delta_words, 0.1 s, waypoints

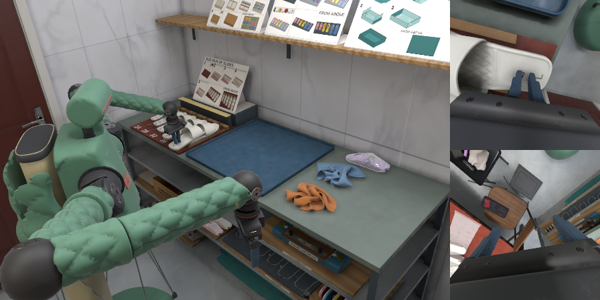R 10 768 796, 0 100 0, -23 0 97, 110. L -351 998 1916, 5 100 5, -74 7 -67, 14. Base. Camera 1043, -4 49 87, 100 8 0

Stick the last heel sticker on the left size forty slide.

R right 0 L left 2 down 4 near 2 tipaway 0 open 4 B500500500
